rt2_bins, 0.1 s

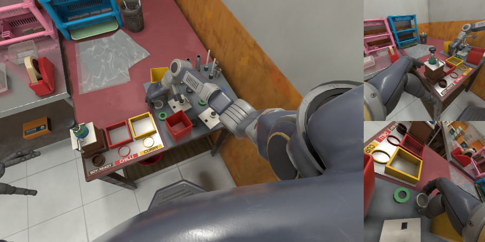R 544 -81 34, -1 0 -100, 24 97 0, 37, tips 15 20 124, 24 72 125, 6 72 125, -10 40 64, -21 39 57. L 349 374 192, 4 -61 -79, -92 28 -26, 96, tips 15 12 123, 21 -106 124, 4 -106 125, -13 -107 122, -28 -104 102. Base. Head -22 64. Camera 91 -22 763, 40 -16 -90, -37 -93 0

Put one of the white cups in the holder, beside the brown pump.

0 128 128 132 128 128 128 197 128 128 128 128 128 128 128 128 128 128 128 127 128 128 128 128 128 128 128 128 128 0 128 128 128 128 128 128 128 128 128 128 128 128 128 128 128 128 128 128 128 128
